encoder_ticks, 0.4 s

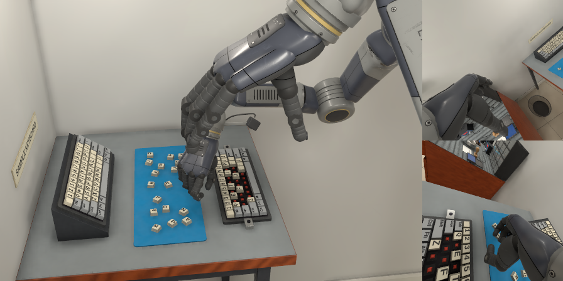R joints 48 37 -61 77 62 -75 -56, 508 -178 38, -1 -1 -100, 44 90 -1, 10, tips 18 29 106, 17 65 108, 6 43 74, -10 41 66, -21 39 59. L joints 54 94 -36 99 75 -115 35, 454 274 474, 0 0 -100, -100 0 0, 96, tips 15 12 123, 21 -106 124, 4 -106 125, -13 -107 122, -28 -104 102. Torso joints 674. Base. Camera 498 743 750, -1 -85 -52, -100 1 0
2598,2467,1357,2926,2748,1198,1413,10,18,29,106,17,65,108,6,43,74,-10,41,66,-21,39,59,2657,3122,1640,3173,2903,738,2445,96,15,12,123,21,-106,124,4,-106,125,-13,-107,122,-28,-104,102,674,0,0,2048

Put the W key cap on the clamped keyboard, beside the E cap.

2470,2431,1371,2896,2560,1369,1725,11,17,28,107,17,66,108,6,43,75,-10,40,65,-21,39,59,2657,3122,1640,3174,2903,737,2446,96,15,12,123,21,-106,124,4,-106,125,-13,-107,122,-28,-104,102,674,0,0,2048
